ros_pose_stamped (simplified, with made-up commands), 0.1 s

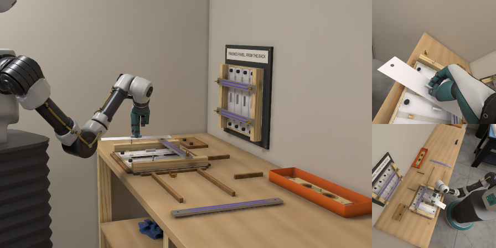R 552 -133 119, 0 0 -100, 65 76 0, 1, tips 15 40 125, 24 56 126, 6 56 126, -10 43 56, -22 42 51. Base. Camera -793 -1505 509, 76 63 -18, 64 -77 1
pose: {position: {x: 0.5516, y: -0.1334, z: 0.1186}, orientation: {x: -0.345, y: -0.939, z: 0.000, w: 0.001}}
gripper: {position: 0.0014}
thumb: {thumb_x: 0.0149, thumb_y: 0.0395, thumb_z: 0.1250}
index: {index_x: 0.0235, index_y: 0.0559, index_z: 0.1258}
middle: {middle_x: 0.0062, middle_y: 0.0560, middle_z: 0.1256}
ring: {ring_x: -0.0100, ring_y: 0.0429, ring_z: 0.0559}
little: {little_x: -0.0219, little_y: 0.0420, little_z: 0.0507}
base: {forward: 0.0000, left: 0.0000, turn_left: 0.000}

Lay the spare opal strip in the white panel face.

pose: {position: {x: 0.5518, y: -0.1295, z: 0.1119}, orientation: {x: -0.333, y: -0.943, z: -0.001, w: 0.001}}
gripper: {position: 0.0005}
thumb: {thumb_x: 0.0161, thumb_y: 0.0524, thumb_z: 0.1208}
index: {index_x: 0.0225, index_y: 0.0496, index_z: 0.1235}
middle: {middle_x: 0.0063, middle_y: 0.0499, middle_z: 0.1228}
ring: {ring_x: -0.0101, ring_y: 0.0432, ring_z: 0.0558}
little: {little_x: -0.0215, little_y: 0.0420, little_z: 0.0506}
base: {forward: 0.0000, left: -0.0001, turn_left: 0.000}
